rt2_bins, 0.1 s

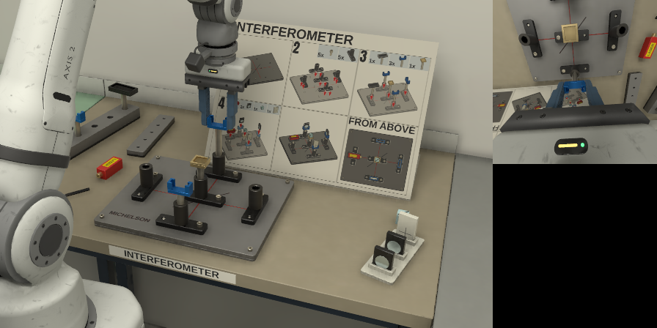R 554 -109 136, 0 0 -100, 7 100 0, 40. Base. Camera -489 -426 670, 84 21 -50, 25 -97 1

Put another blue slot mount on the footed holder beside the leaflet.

0 128 128 122 128 128 128 184 128 128 128
